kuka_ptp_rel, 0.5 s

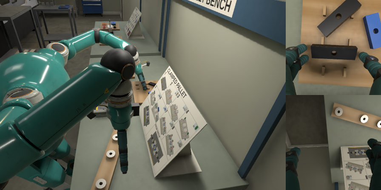R joints 120 110 -68 111 117 -111 -56, 362 -409 260, 0 0 -100, 0 100 0, 126, tips 0 -75 146, 12 74 147, -12 74 147. L joints 91 79 -67 112 -104 73 -33, 548 264 45, 34 -1 -94, -1 -100 1, 100, tips 0 60 146, 12 -59 147, -12 -57 146. Torso joints 417. Base. Camera 346 -761 663, 16 81 -56, 98 -17 3

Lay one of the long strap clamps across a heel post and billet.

R: PTP_REL {A1 0.00, A2 -0.07, A3 -0.01, A4 -0.07, A5 -0.03, A6 -0.01, A7 -0.01}
L: PTP_REL {A1 -0.54, A2 -0.75, A3 -0.36, A4 -0.86, A5 -0.62, A6 -0.47, A7 -0.20}
L: GRIP(85.8)
L: SET_thumb({thumb_x 0.0, thumb_y -6.3, thumb_z 0.1})
L: SET_index({index_x 0.0, index_y 7.6, index_z -0.1})
L: SET_middle({middle_x 0.0, middle_y 7.2, middle_z 0.4})
